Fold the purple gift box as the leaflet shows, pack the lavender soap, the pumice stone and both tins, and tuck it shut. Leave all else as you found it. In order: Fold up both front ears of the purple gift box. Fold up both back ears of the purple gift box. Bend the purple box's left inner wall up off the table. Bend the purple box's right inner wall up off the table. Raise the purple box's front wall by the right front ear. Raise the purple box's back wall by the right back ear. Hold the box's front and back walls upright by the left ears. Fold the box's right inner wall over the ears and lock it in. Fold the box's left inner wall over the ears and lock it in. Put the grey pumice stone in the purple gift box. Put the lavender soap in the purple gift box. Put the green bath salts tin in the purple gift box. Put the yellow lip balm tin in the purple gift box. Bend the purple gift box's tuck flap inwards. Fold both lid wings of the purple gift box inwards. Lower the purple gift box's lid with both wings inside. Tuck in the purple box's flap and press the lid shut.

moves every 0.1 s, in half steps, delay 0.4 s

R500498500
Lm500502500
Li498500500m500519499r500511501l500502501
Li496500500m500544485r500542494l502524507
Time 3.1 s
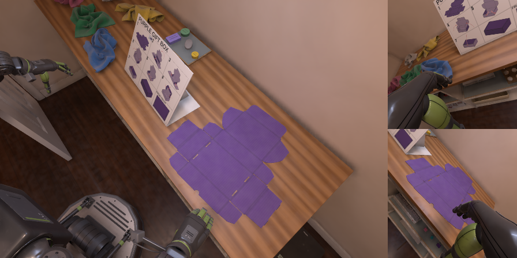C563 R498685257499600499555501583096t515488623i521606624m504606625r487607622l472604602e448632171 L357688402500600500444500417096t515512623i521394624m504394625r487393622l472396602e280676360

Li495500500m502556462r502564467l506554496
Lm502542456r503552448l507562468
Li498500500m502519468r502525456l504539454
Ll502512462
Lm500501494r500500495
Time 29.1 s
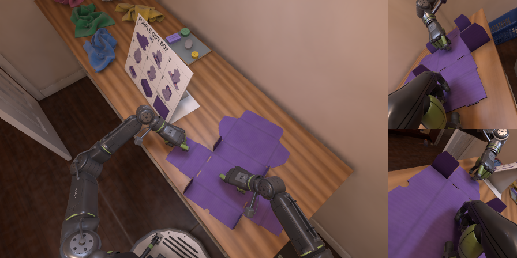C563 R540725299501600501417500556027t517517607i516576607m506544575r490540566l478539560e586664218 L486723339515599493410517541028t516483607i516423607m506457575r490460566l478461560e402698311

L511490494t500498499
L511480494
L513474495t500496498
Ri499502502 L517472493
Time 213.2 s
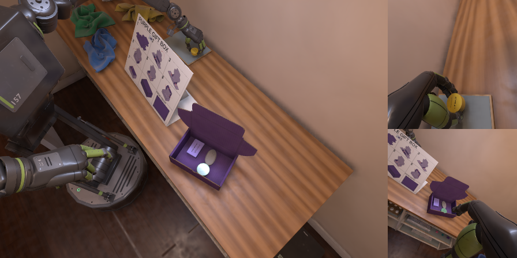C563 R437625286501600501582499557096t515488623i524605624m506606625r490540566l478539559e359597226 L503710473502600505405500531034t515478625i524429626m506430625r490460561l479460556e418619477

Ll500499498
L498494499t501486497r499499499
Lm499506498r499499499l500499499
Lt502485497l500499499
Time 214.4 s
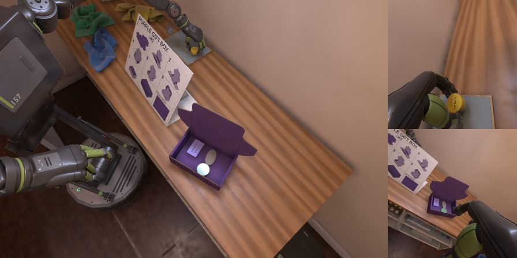C563 R437625286501600501582499557096t515488623i524605624m506606625r490540566l478539559e359597226 L503707471502600505405500532033t515478625i523430625m506430625r490457556l478458551e417617477

L511408442500502500500t501484496
L506412435498506500500
L500416430498506500500
L494420428498506500500
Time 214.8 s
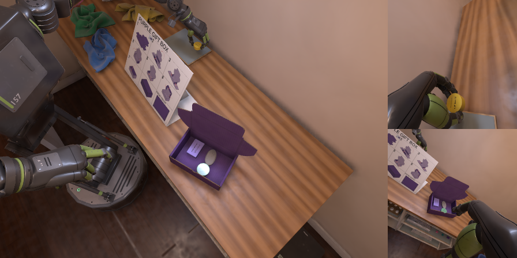C563 R437625286501600501582499557096t515488623i524605624m506606625r490540566l478539559e359597226 L507691462501600504405500533033t515478625i523430625m506430625r490457556l478458551e415614479

L488424423498508500500
L485430417498510500500
L482436414498510500500
L477440411499510502500
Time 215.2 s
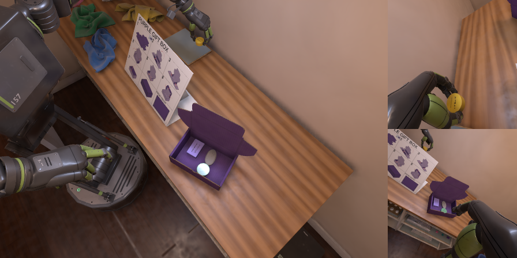C563 R437625286501600501582499557096t515488623i524605624m506606625r490540566l478539559e359597226 L508670446502600503407500536033t515478624i523430625m506430625r490457556l478458551e414611479

Re500502500 L473444410499510502500e524490488
L468448407498512500500
L468454407498512500500
L465462403499512502500
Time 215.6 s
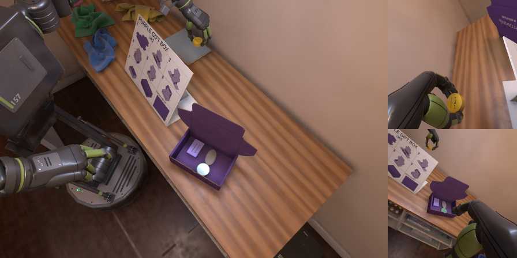C563 R437625286501600501582499557096t515488623i524605624m506606625r490540566l478539559e359597226 L505658431502600502409501542033t515478624i523430625m506430625r490457556l478458551e416611478

L466464405498512500500
L465470403498512500500t500485497
L465476401498512500500
L465482399498512500500e548486458
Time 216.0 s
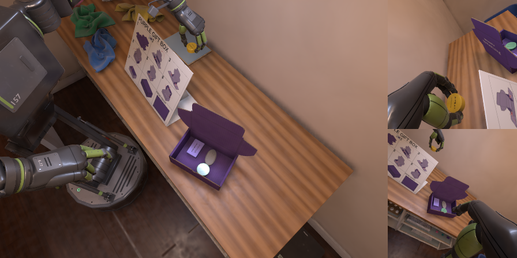C563 R437625286501600501582499557096t515488623i524605624m506606625r490540566l478539559e359597226 L499648411501600501413500550033t515478624i523430625m506430625r490457556l478458551e422609475

L464488399498512500500
L466496399499510502500
L470504398499508502500
L474514397498508500500
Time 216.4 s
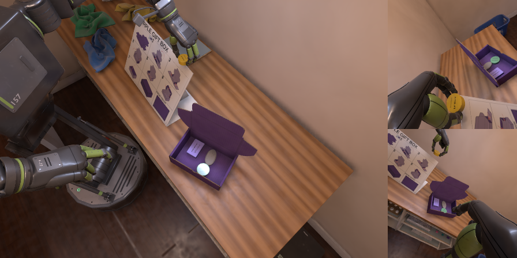C563 R437625286501600501582499557096t515488623i524605624m506606625r490540566l478539559e359597226 L492642389501600500418500557033t514478624i523430625m506430625r490457556l478458551e431608469

L481524400
L488536402
L497546406e543512420
L505558417500498498500
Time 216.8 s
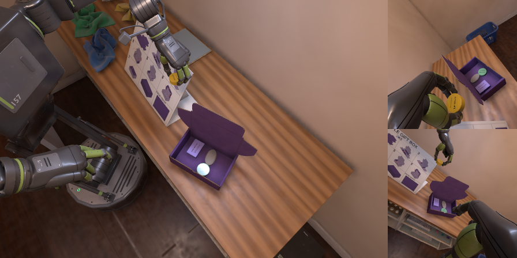C563 R437625286501600501582499557096t515488623i524605624m506606625r490540566l478539559e359597226 L485643364499600499423500564033t514478624i523430625m506430625r490457556l478458551e445606453

L515566425500494498500
L524574433500490498500
L532580441501486498500
L536584451501484498500t502485497m500507498
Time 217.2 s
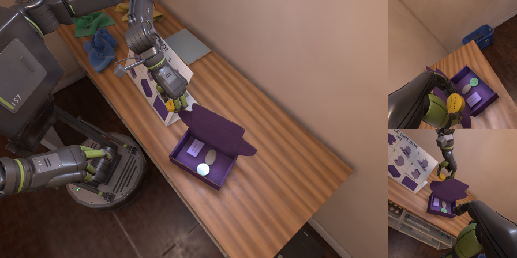C563 R437625286501600501582499557096t515488623i524605624m506606625r490540566l478539559e359597226 L484651346499600499423500564033t514478624i523430625m506430625r490457556l478458551e453608441

L537586457501484498500e507540431
L538586460501482498500e502540430
L539588464501482498500e496546431
L527594475501484498500e491552443
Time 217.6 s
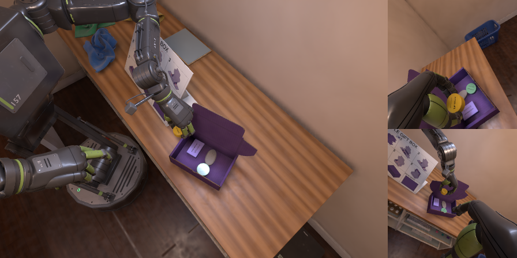C563 R437625285501600501582499557096t515488623i524605624m506606625r490540566l478539559e359597226 L491671330500600501417499556033t514478624i523430625m506430625r490457556l478458551e459618420

L512592491501488496500e488550464
L497594503e485550481
L484594512e485548489
L482582512e484546493
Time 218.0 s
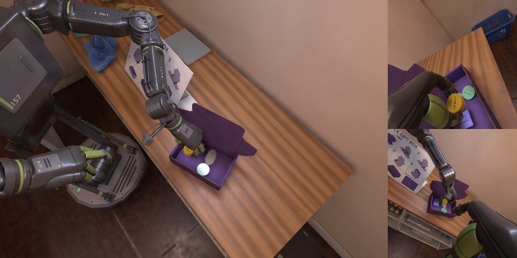C563 R437625285501600501582499557096t515488623i524605624m506606625r490540566l478539559e359597226 L498690321500600503411499546033t515478625i523430625m506430625r490457556l478458551e458627406

L486566509e484540493
L492548508e488528494
L498532509
L502518508t501492499i500504499m500503499
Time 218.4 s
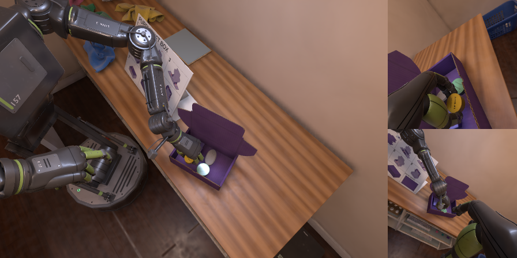C563 R437625286501600501582499557096t515488623i524605624m506606625r490540566l478539559e359597226 L496710322502600503410500543033t515478625i523430625m506430625r490457556l478458551e455638403

L501504506t500499500i500501500m500501500
L499498504t500502500i500498500m500498500
Lt500504500i500496500m500496500
Lt500507500i500492500m500492500r500501502l500501501
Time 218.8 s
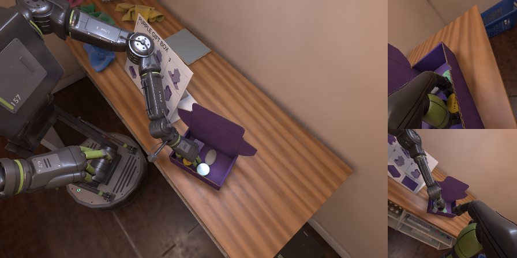C563 R437625285501600501582499557096t515488623i524605624m506606625r490540566l478539559e359597226 L495719323502600503410500543033t515478625i524430625m506430625r490457556l478458551e453642403

Lr500504504l500500503
Lt500503500i500496500r500501505l500501504
Lr500501503l501502506
Lt500499500r500499504
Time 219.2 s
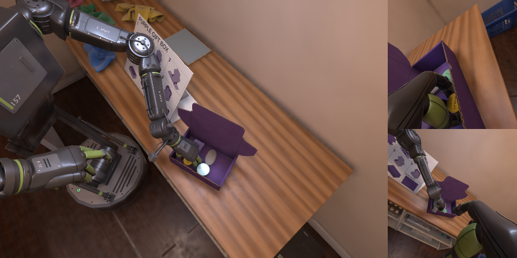C563 R437625285501600501582499557096t515488623i524605624m506606625r490540566l478539559e359597226 L495719323502600503410500543039t515481625i524427625m506427625r490457556l478458551e453642403

Lr500500503l500501502
Lr500499503l500500502
Lr500500502
Lr500500502
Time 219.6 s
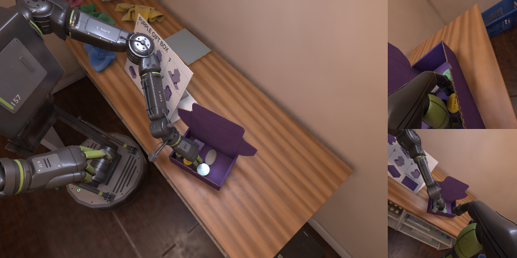C563 R437625285501600501582499557096t515488623i524605624m506606625r490540566l478539559e359597226 L495719323502600503410500543049t515486625i524422625m506421625r490459561l478460557e453642403

hold
Lr500501501
L499498504r500501501
L499500506
hold
L499498502
hold
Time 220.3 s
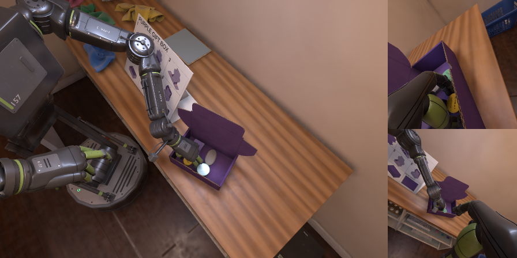C563 R437625285501600501582499557096t515488623i524605624m506606625r490540566l478539559e359597226 L496719323502600503410500543049t515485625i524422625m506421625r490459565l478460559e453642403

L498494500
L499474502
L500452502
L509428496
L516412490500498500500e518452496
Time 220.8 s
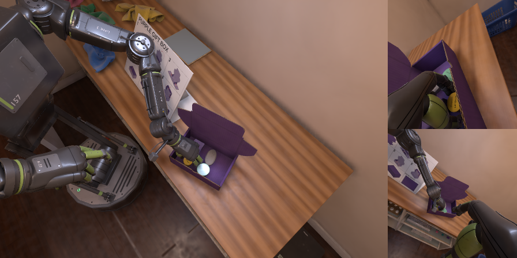C563 R437625285501600501582499557096t515488623i524605624m506606625r490540566l478539559e359597226 L496719324502600503410500543049t515485625i524422625m506421625r490460566l478460559e453642403

L518404490
L514400491t500493500i500506500m500506500
L502400500t501497500i500501500m500501500
L489400505t501493499i500503500m500503500r500500499l501500500e511448514
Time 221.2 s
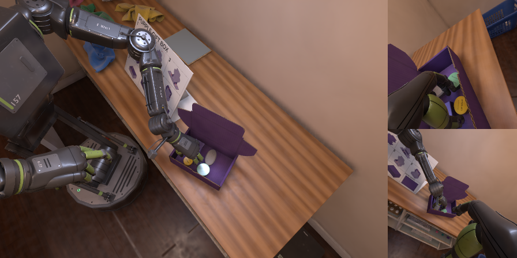C563 R437625286501600501582499557096t515488623i524605624m506606625r490540566l478539559e359597226 L497707323502600503410501543049t515485625i524422625m506421625r490460566l478460559e456635405

L480402511t500495500i500505500m500505500r500500501l501501501e510448516
L476400514i500505500m500505500e508450517
L473404516500502502500t500497500i500505500m500505500r500500501e505454521
L469408524500504502500t500499500i500501500m501500500e502456528
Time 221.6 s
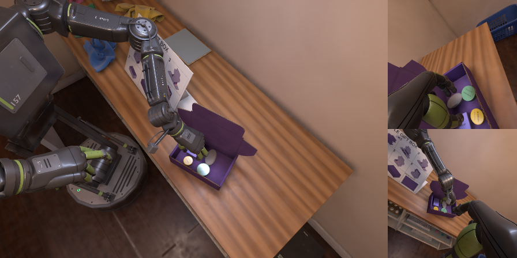C563 R437625285501600501582499557096t515488623i524605624m506606625r490540566l478539559e359597226 L499686322502600503409501542042t515481625i524424625m506424625r490460566l478460559e459624407

L463414537500510502500t500494498i500503499m500503499r500500498l500499499e499458548
L458424551498516500500t500498500i500503500m500503500r500500499
L453438564498520500500t500496499l500500499
L451452573499524502500t501492498i499504499m500504499r500500497l500500498
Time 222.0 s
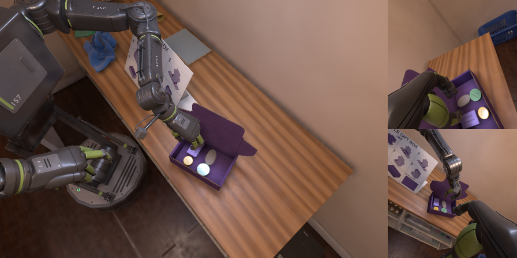C563 R436625285501600501582499557096t515488623i524605624m506606625r490540566l478539559e359597226 L495668324502600503410500543032t515476625i524429625m506429625r490460567l479461560e460616410

L449462580499526502500t500499500i500501500m500501500r500500501l500500501
L449468582499528502500t500503501i500499500r500500501
L449468582499528502500
L447468582499530502500e449486592
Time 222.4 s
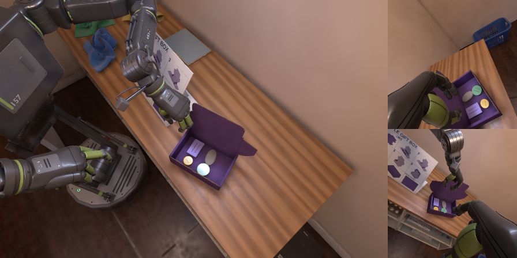C563 R437625285501600501582499557096t515488623i524605624m506606625r490540566l478539559e359597226 L484650336502600502416501554025t515472624i524433625m506432625r490460565l479461559e458608428

L447470582499530502500e443492589
L452472577499526502500e442496577
L470482548500516502500
L490492517500506502500
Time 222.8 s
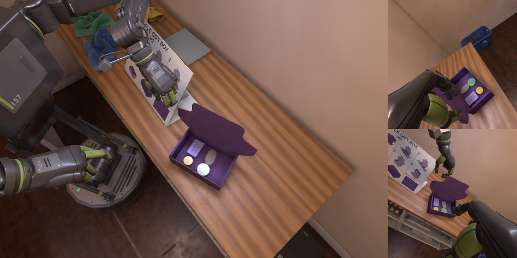C563 R437625286501600501582499557096t515488623i524605624m506606625r490540566l478539559e359597226 L473643353501600500429501570025t515473624i524433625m506433625r490460566l479461560e448606449

L498500500
hold
hold
hold
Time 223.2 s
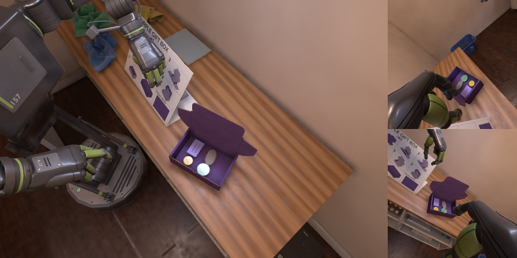C563 R436625286501600501582499557096t515488623i524605624m506606625r490540566l478539559e359597226 L466639366501600499440501580026t515473624i524432625m506433625r490460566l479461560e440606460

B500499501
B501495505
B503489511
B505484518
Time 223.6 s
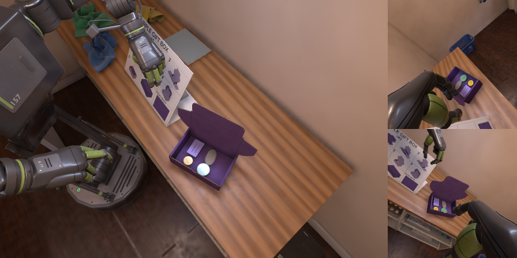C563 R437625286501600501582499557096t515488623i524605624m506606625r490540566l478539559e359597226 L466639366500600500441500580026t515473624i524432625m506433625r490460566l479461560e440606460

B506479524
B507473529
B508468534
B510464539
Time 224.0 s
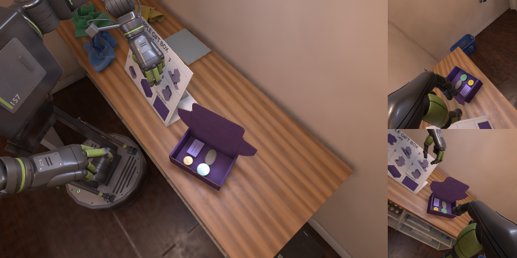C563 R438625285501600501581499559096t515488623i524605624m506606625r490540566l478539559e363597222 L465639366500600500439500579026t515473624i524432625m506433625r490460566l479461560e437606458

B512460544
B513456549
B514452554
B516448558
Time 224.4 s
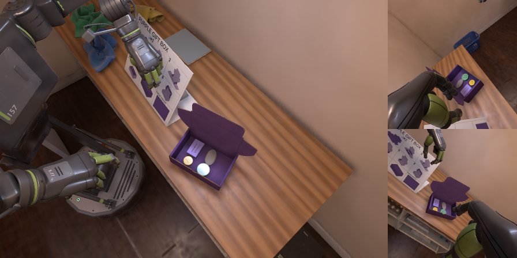C563 R443625281501600501576499565096t515488623i524605624m506606625r490540566l478539559e372597213 L464639364500600500433500574026t515473624i524432625m506433625r490460566l479461560e429606454

B517445561
B518442564
B519440567
B520438569
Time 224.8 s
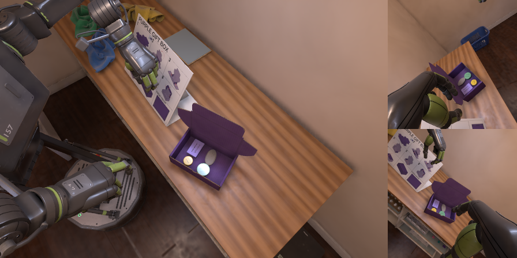C563 R453625275501600501565499576096t515488623i524605624m506606625r490540566l478539559e393597198 L462639360500600500423500563026t515473624i524432625m506433625r490460566l479461560e414606445

B520436570
B520435572
B521434573
B521434573
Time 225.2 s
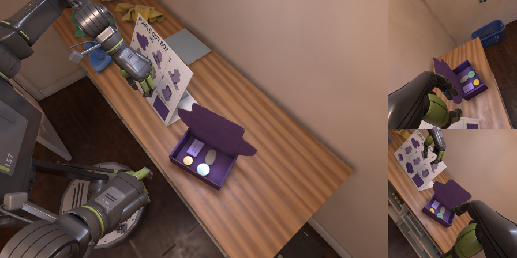C563 R470625269500600501547499588096t515488623i524605624m506606625r490540566l478539559e433597179 L459639353500600500411500545026t515473624i524432625m506433625r490460566l479461560e392606423

B521434574
B521435573
B521436572
B520437569
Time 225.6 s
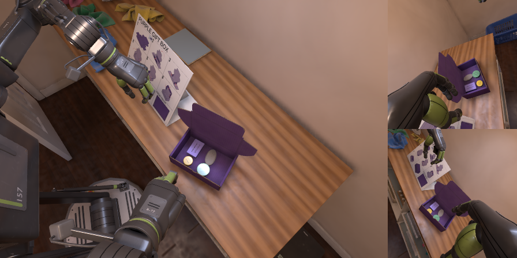C563 R485625266500600501530499596096t515488623i524605624m506606625r490540566l478539559e461597172 L459639347500600500404500527026t515473624i524432625m506433625r490460566l479461560e381606406

B519439567
B518442565
B518444563
B516448558
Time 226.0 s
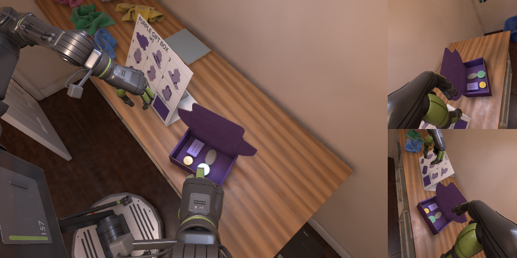C563 R503625268500600501508499600096t515488623i524605624m506606625r490540566l478539559e500597170 L459639341500600500400500505026t515473624i524432625m506433625r490460566l479461560e371606381

B515451554
B513455550
B512458546
B510462541
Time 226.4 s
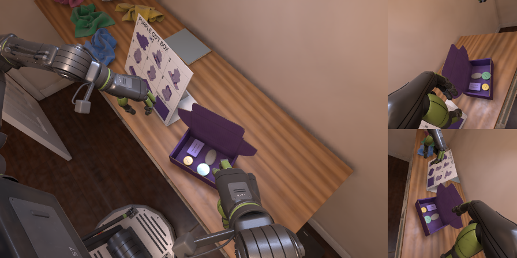C563 R520625273499600501486499599096t515488623i524605624m506606625r490540566l478539559e543597178 L462639334500600500401500483026t515473624i524432625m506433625r490460566l479461560e366606352

B509467536
L497498499 B508473531
B507478525
B505483519
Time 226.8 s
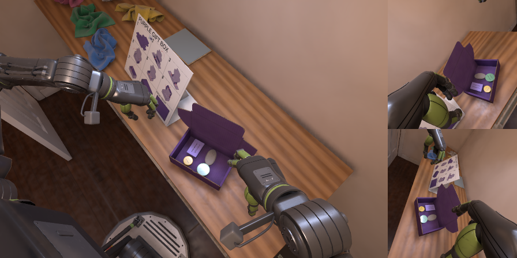C563 R530625278499600501473499596096t515488623i524605624m506606625r490540566l478539559e561597185 L464639331500600500405500470026t515473624i524432625m506433625r490460566l479461560e366606338

B503488513
B501493507
hold
hold
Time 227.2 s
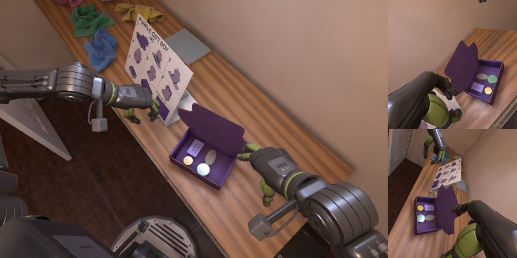C563 R537625282499600501463499593096t515488623i524605624m506606625r490540566l478539559e578597194 L466639329500600500408500460026t515473624i524432625m506433625r490460566l479461560e368606325

hold
hold
hold
hold
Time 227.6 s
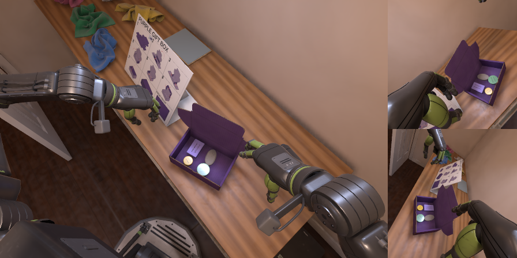C563 R538625283499600501461499592096t515488623i524605624m506606625r490540566l478539559e580597195 L466639328500600500409500459026t515473624i524432625m506433625r490460566l479461560e368606323

hold
hold
hold
hold
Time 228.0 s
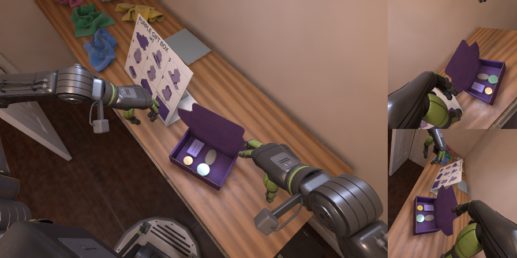C563 R538625283499600501461499592096t515488623i524605624m506606625r490540566l478539559e580597195 L466639328500600500409500459026t515473624i524432625m506433625r490460566l479461560e368606323

R496508520502514508500t500515501i500489501m500489500 L504536514500508500500
R494520540504528514500t500516501i500488501m500488500 L510574526500516500500
R492526550505534515500t500514501i500488500m500488500 L513590532500518500500
R492524548505534515500t500512500i500490500m500488500 L513588533502518499500
R491522546506534517500t500514500i500489500m500488500 L511588532500520500500
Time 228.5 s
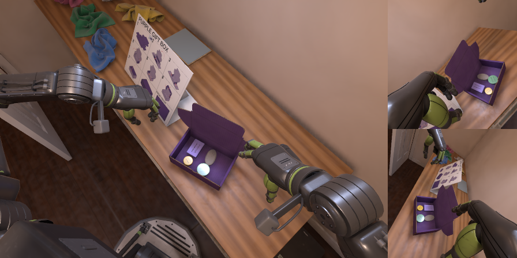C563 R538625284499600501462498593096t515488623i524605625m506606625r490540566l478539559e580597196 L466639329500600500409500459026t515473624i524432625m506433625r490460566l479461560e368607323

R490524544506534517500t500513500i500488500m500488500 L509588529500520500500
R492524544506534517500t500511500i500489500m500488500 L511588528502518499500e519528507
R493524545503534516500t500509500i500488500m500488500 L512586530502518499500
R493522545503534516500t500509500i500488500m500488500 L513586532502518499500
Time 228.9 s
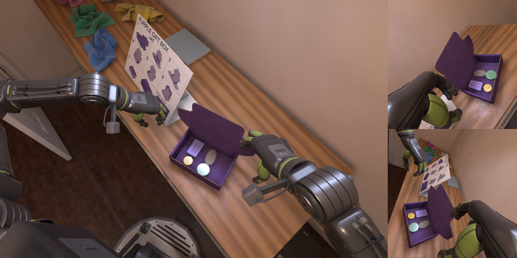C563 R536630293489599505484493598071t515505625i524590625m506592625r490540566l478539559e580598200 L469657335500600500404500471026t515473624i524432625m506433625r490460566l479461560e369613324

R491524546506534517500t500503499i500497499m500497499 L512582530502518499500
R491524546506534517500t502518495i499490498m500491497r500500498l501500498 L506550517
R492524548505534515500t500503499i500497499m500497499r500500499l501500500e493510545 L502514504500504500500
R488524559505534515500t501516496i499490498m500491498r500500498l500500499e485510562
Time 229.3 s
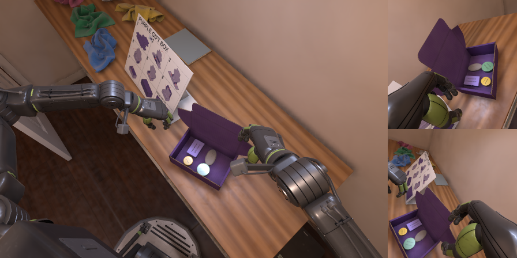C563 R534636304479597512510490599041t515520625i524576626m506576625r490540566l478539559e580600207 L471676342500600500401499485026t515473624i524432625m506433625r490460566l479461560e373620325

R486524573505532515500t499493503i500502501m500501502r500500501l500500501e479514574 L499496498
R483520587502522510500t500505499i500497500m500497500r500500499l500500499
R483512592503510505500t499490503i501505502m500503502r500500501l500500501
R487504557501504502500m500502501r500500501
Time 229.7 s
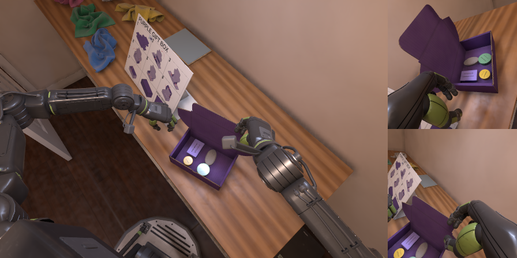C563 R532642317471593523539490592018t516532622i523565624m506566624r490540565l479539559e578603220 L473688346500600500400500493026t515473624i524432625m506433625r490460566l479461560e378625326

R495500518
Rt500497500i500501500
hold
hold
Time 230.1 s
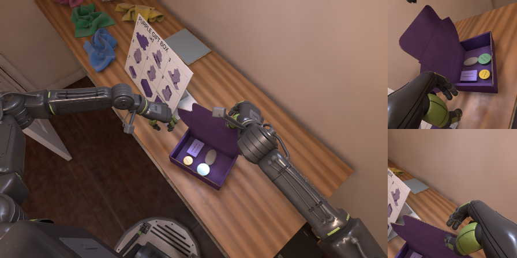C563 R529646334468590528551492586016t515533623i523564625m506565624r490540565l479539558e573605233 L473688346500600500400500493026t515473624i524432625m506433625r490460566l479461560e378625326

hold
hold
L501498497
L503498496
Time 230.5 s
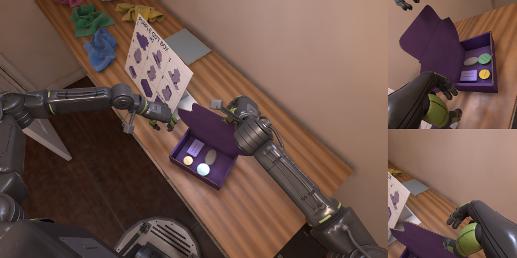C563 R528646336468590528552492585026t515526624i524567626m506567625r490540566l478539559e572606235 L473688346500600500400500493026t515473624i524432625m506433625r490460566l479461560e377625326

hold
hold
hold
R500514496t500503500i500498500m500498500
